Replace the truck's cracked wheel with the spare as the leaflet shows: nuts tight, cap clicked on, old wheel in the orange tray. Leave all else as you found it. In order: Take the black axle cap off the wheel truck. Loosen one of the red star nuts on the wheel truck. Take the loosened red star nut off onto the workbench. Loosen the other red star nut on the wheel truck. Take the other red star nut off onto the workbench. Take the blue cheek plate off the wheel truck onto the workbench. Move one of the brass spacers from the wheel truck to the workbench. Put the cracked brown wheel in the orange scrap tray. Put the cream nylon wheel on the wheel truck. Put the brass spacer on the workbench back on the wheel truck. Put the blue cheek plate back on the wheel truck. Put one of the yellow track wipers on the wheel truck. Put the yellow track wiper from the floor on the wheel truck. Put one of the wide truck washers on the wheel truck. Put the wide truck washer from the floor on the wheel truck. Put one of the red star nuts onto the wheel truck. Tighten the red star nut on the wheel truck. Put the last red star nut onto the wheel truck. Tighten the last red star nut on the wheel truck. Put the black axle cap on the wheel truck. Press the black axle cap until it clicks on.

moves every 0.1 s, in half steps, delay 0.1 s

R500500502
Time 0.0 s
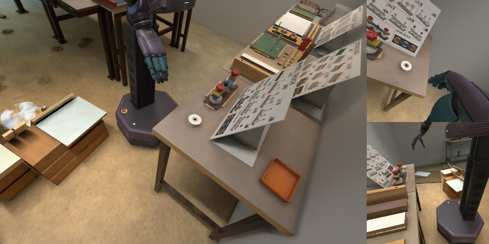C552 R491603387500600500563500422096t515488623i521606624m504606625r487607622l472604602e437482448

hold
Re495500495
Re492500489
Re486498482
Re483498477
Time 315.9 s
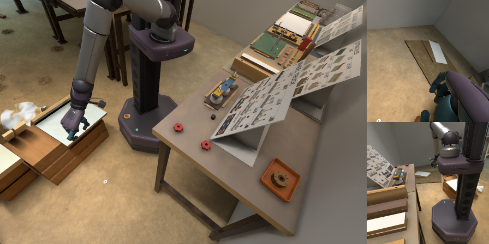C552 R411690363500600500463500407023t517520606i517574608m506543574r490540566l478539560e449559410

R500548502e498550500
R500546502e500548500
R502546500e500548500
R502548500e500550500
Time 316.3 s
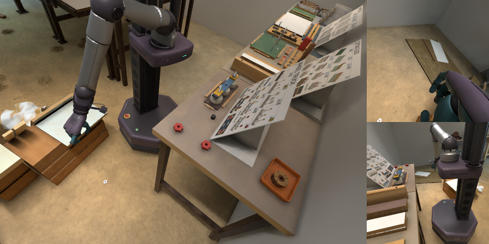C552 R411699363500600500463500407023t517520606i517574608m506543574r490540566l478539560e449567410

R502548502e500550500
R500548502e500550500
R500544502e500546502
R500538500e499542504
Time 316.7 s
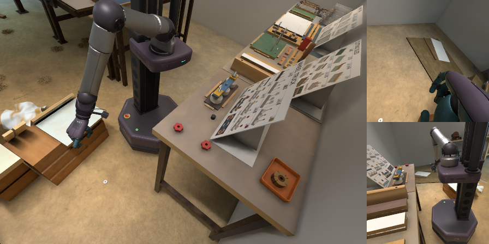C552 R412707363500600500463500407023t517520606i517574608m506543574r490540566l478539560e449575410

R500530500e499534506
R502522502e499526504
R502514502e500516502
Re500508500
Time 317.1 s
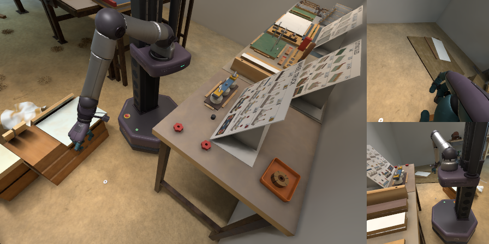C552 R411713363500600500463500407023t517520606i517574608m506543574r490540566l478539560e449582411

hold
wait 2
R500502502
R500508502e498510500
R500516502e498518500
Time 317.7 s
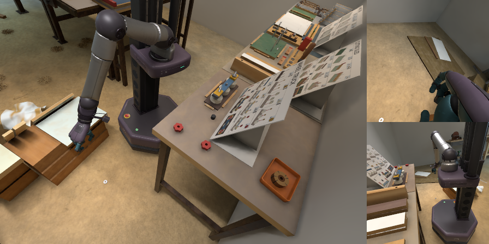C552 R412714363500600500463500407023t517520606i517574608m506543574r490540566l478539560e449582411

R500524502e500526500
R500530500e500534500
R502538500e500540500
R502546500e500548500
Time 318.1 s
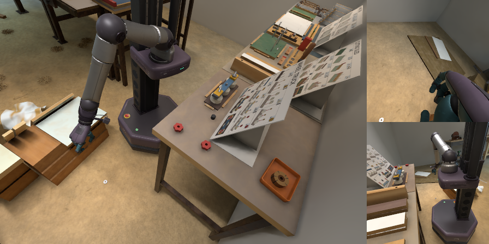C552 R411718363500600500463500407023t517520606i517574608m506543574r490540566l478539560e449586411

R502554502e500556498
R500562502e499562496
R500560502e499560496
R500556500e499558496
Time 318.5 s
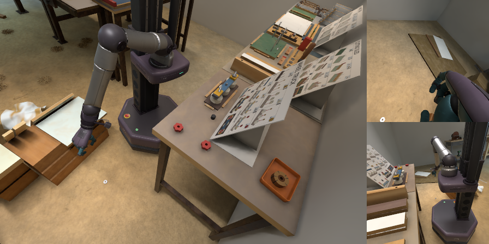C552 R412727363500600500463500407023t517520606i517574608m506543574r490540566l478539560e449595410

R500548500e500550500
R502550500e500552500
R502550500e500552500
R502550502e500552500
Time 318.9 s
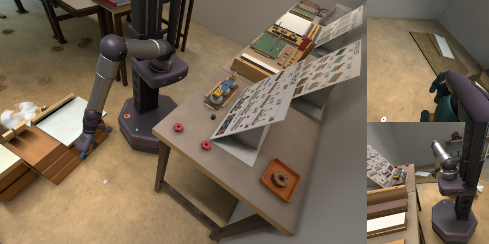C552 R411736363500600500463500407023t517520606i517574608m506543574r490540566l478539560e449604410

R500550502e500552500
R500550502e500554500
R500554500e500556500
R500552500e500554500
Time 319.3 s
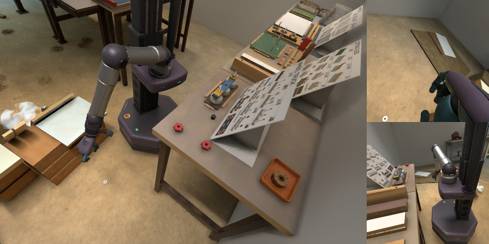C552 R412745363500600500463500407023t517520606i517574608m506543574r490540566l478539560e449613410

R500550500e500552500
R500548502e500550500
R500548502e500550500
R502548500e500550500
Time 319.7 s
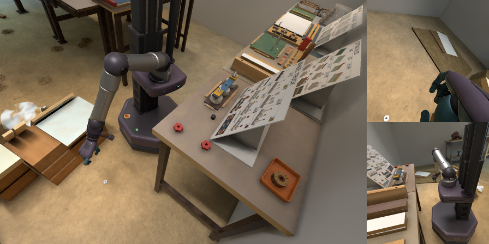C552 R411754363500600500463500407023t517520606i517574608m506543574r490540566l478539560e449622410

R502548500e500550500
R502548500e500550500
R500550502e500552500
R500552502e500556500
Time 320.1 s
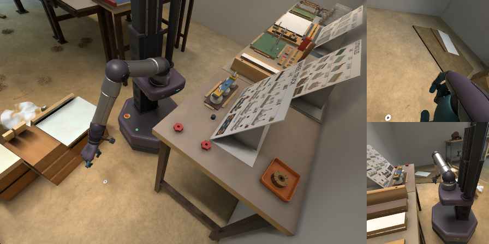C552 R412763363500600500463500407023t517520606i517574608m506543574r490540566l478539560e449631410

R500552500e500556500
R500554500e500556500
R500556500e498558500
R500554502e498556500
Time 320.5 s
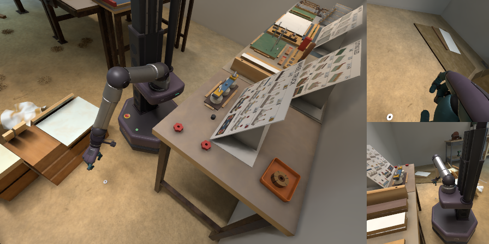C552 R412772363500600500463500407023t517520606i517574608m506543574r490540566l478539560e449640410

R500550502e500552500
R500550500e500552500
R502552500e500554500
R502554500e500556500
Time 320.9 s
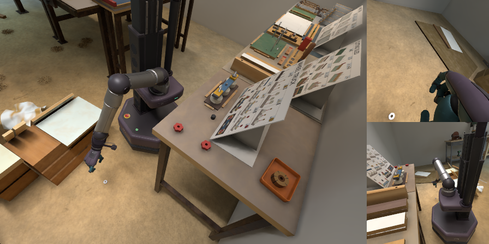C552 R411781363500600500463500407023t517520606i517574608m506543574r490540566l478539560e449649410

R500552500e500554500
R500550500e500554500
R500552500e500554500
R500554502e500556500
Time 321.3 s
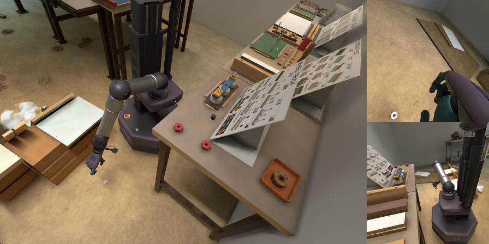C552 R412790363500600500463500407023t517520606i517574608m506543574r490540566l478539560e449659410

R500556502e500558500
R500554500e500556500
R500552500e500554500
R500550500e500552500
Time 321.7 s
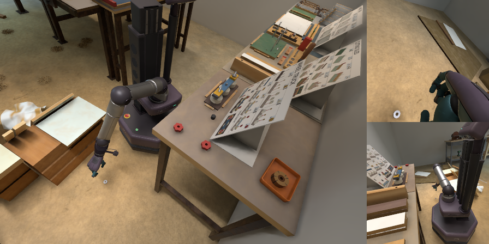C552 R411800363500600500463500407023t517520606i517574608m506543574r490540566l478539560e449668410

R500550500e500552500
R500546500e500550502
R502540500e499544506
R502532500e499536506
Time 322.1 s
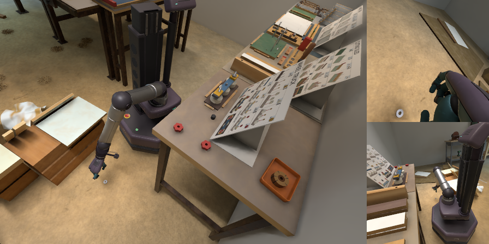C552 R411809363500600500463500407023t517520606i517574608m506543574r490540566l478539560e449677410

R500526502e499528504
R500516502
hold
R500502500
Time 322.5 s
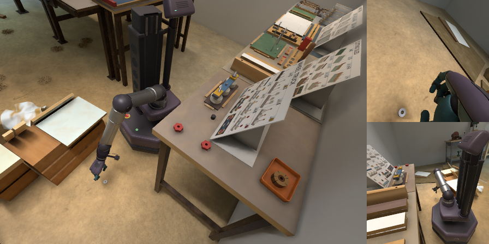C552 R412813363500600500463500407023t517520606i517574608m506543574r490540566l478539560e449682411

R500502500
hold
hold
hold
R500520500
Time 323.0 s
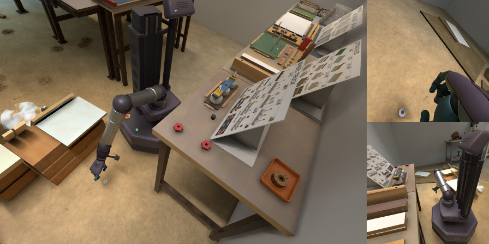C552 R412814363500600500463500407023t517520606i517574608m506543574r490540566l478539560e449682411

R500542500
R498568502
R498580500
R498588502
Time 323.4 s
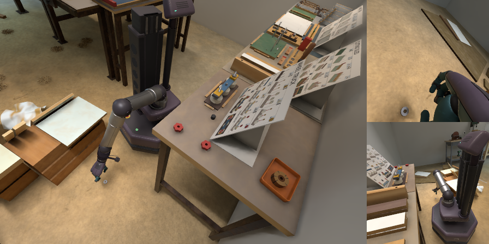C552 R411821363500600500463500407023t517520606i517574608m506543574r490540566l478539560e449688408

R496590501
R496592501
R496588501
R498576502
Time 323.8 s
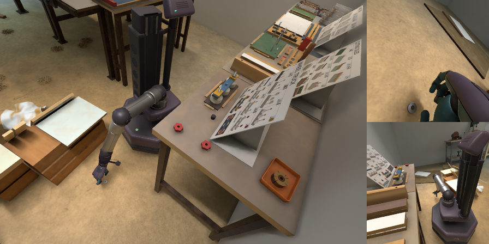C552 R411837363500600500464500407023t517520606i517574608m506543574r490540566l478539560e447702404

R498558500
R498534500
hold
hold
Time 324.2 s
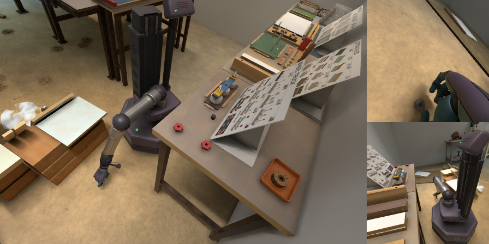C552 R410847363500600500463500407023t517520606i517574608m506543574r490540566l478539560e447713403

R500500500
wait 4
R498498498
hold
hold
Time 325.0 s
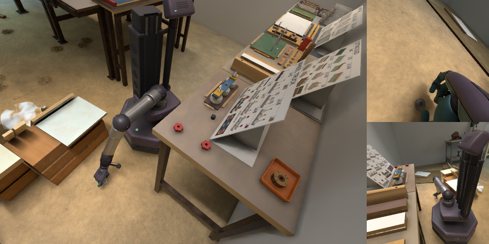C552 R410847363500600500463500407023t517520606i517574608m506543574r490540566l478539560e447714403

hold
R500514500
R500530500
R502538502
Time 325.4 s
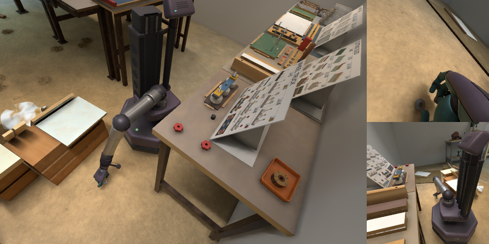C552 R410848363500600500463500407023t517520606i517574608m506543574r490540566l478539560e447714403

R502538502
R500528502
R500522500
R500512500
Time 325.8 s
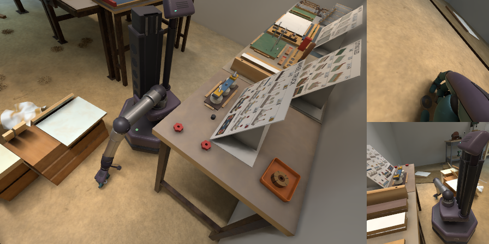C552 R410854363500600500463500407023t517520606i517574608m506543574r490540566l478539560e446720403

hold
hold
Rt501505500i501495500
hold
Ri500495500
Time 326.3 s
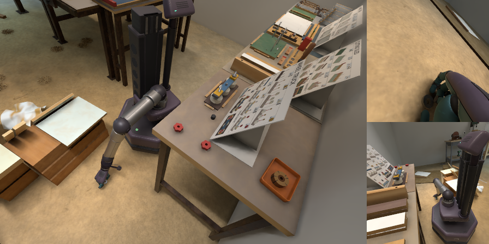C552 R410855363500600500463500407022t517521606i517573608m506543574r490540566l478539560e446722403

Rt500502500i500495500
Ri500495500
Rt500502500i501495500
Rt500503500i500495500
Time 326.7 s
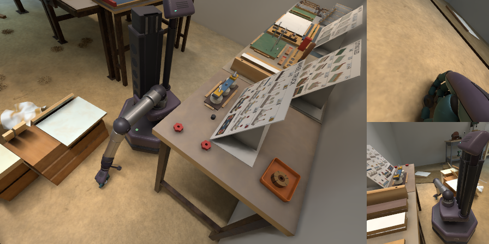C552 R410856363500600500463500407014t517526606i517566607m506543574r490540566l478539560e446722403

Rt500504500i500495500
Rt500500499i500499500
Rt500502498i500497498m500500498r500500498l501501498
R500498500m500500497r500500497
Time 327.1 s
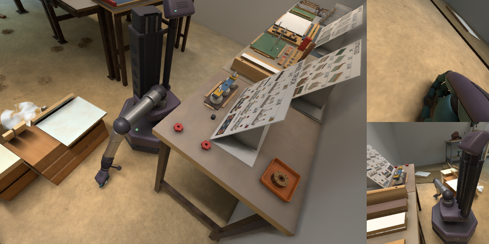C552 R410855363500600500463500407011t517527606i518564608m506543574r490540566l478539560e446722403

R500492500t501504499i501496498m500500497r500500497l501500497
R500484500m500500497r500500497l500500497
R500478500t500503499m500500497r500500497
R500474500m500500497r500500497l500500498
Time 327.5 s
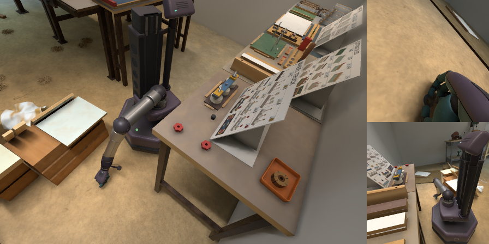C552 R410854363500600500463500407010t518529606i518564608m506543570r490540562l479539556e446721403

R500472500t499502499m500500497r500500497l500501498
R500468500
R500458500m500501498r500501498l500501498
R500444500
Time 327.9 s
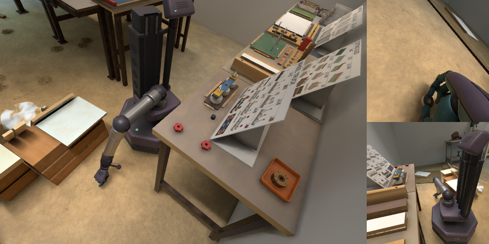C552 R410850364500600500463500407010t518529606i518564608m506543566r490540559l478540554e446717403

R500424500
R500410500m500501499r500502499
R500400500
R500398500e507406521
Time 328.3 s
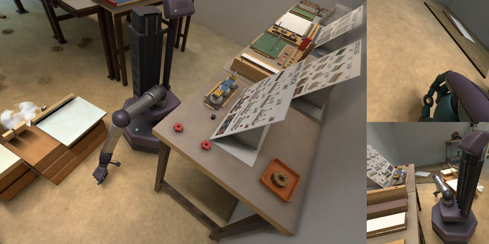C552 R410837363500600500463500407010t518529606i518564608m506545565r490542557l478541553e447706404

R500398500e508408525
R500404500
R500418500
R500438502
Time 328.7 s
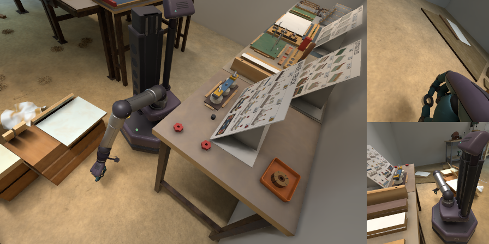C552 R410820363500600500463500407011t518529606i518564608m506545565r490543557l478541553e448690408

R502462502
hold
hold
R500498500
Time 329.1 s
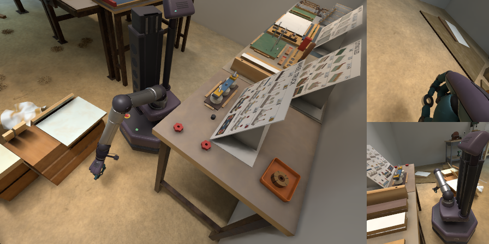C552 R410814364500600500463500407011t518529606i518564608m506545565r490543557l478541553e449683411

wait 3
R500494500e498496500
R500486500e498488500
R500476500e498478500
R500468500e500470500
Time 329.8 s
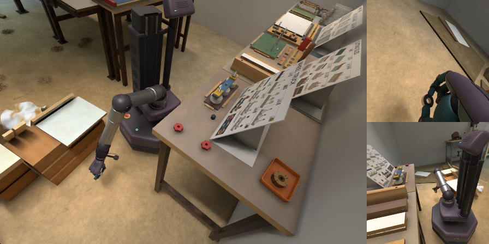C552 R410813363500600500463500407011t518529606i518564608m506545565r490543557l478541553e448682411

R500462500e500464500
R500454500e500456500
R500446500e500448502
R500438500e499442504
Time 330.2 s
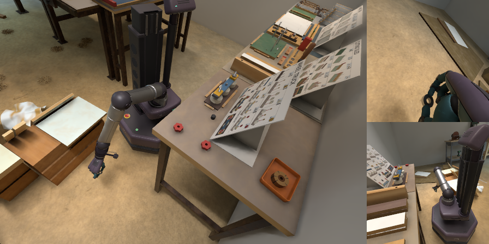C552 R410807363500600500463500407011t518529606i518564608m506545565r490543557l478541553e448676411

R500436502e499440504
R500436502e499440504
R500442502e500444502
R500446500e500448500
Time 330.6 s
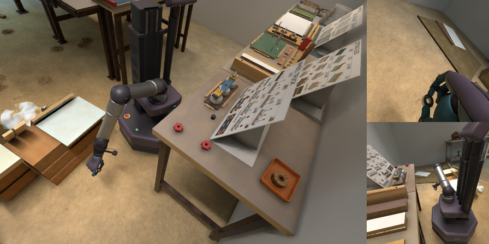C552 R410797363500600500463500407011t518529606i518564608m506545565r490543557l478541553e448666412

R502448500e500450500
R502450500e500452500
R502452500e498454500
R500450500e498452500
